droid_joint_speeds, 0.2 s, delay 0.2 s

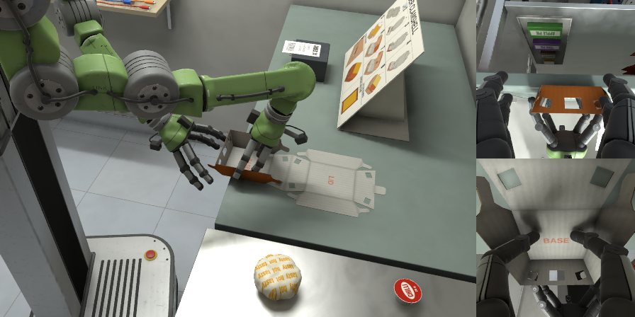R joints -16 3 60 23 145 129 -101, 459 -37 873, -32 11 -94, -31 -95 0, 41, tips 19 -29 147, 18 28 147, -18 78 144, -18 -76 146. L joints -60 -49 48 85 -26 -60 -14, 364 -38 865, 73 -23 -64, 30 95 0, 126, tips 18 74 146, 18 -74 146, -18 -74 147, -18 76 146. Torso joints 788. Base. Camera 342 -836 1616, 8 73 -68, 100 -8 3

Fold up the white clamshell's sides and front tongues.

[0.00, 0.00, 0.00, 0.00, 0.00, 0.00, 0.00, 0.66, 0.000, 0.000, 0.000, 0.000, 0.000, 0.000, 0.000, 0.000, 0.000, 0.000, 0.000, 0.000, -0.05, -0.11, -0.03, 0.08, -0.06, 0.00, 0.09, 0.00, 0.000, 0.000, 0.000, 0.000, 0.000, 0.000, 0.000, 0.000, 0.000, 0.000, 0.000, 0.000, 0.000, 0.000, 0.000, 0.00]
